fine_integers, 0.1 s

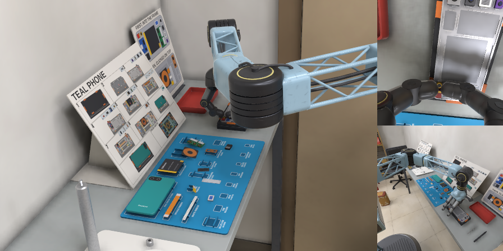R 641 -147 26, 0 0 -100, -100 -1 0, 3, tips 0 -15 158, 30 114 165, 0 11 159, -30 114 165. Camera 318 1273 759, 27 -85 -46, -96 -27 -7
64058,-14738,2619,22326,-22100,75,255,0,-1479,15810,3034,11398,16500,0,1106,15931,-3034,11407,16491

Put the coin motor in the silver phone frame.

64067,-14724,2607,22325,-22104,75,0,0,-1266,15669,3034,11359,16524,0,1005,15936,-3034,11368,16515
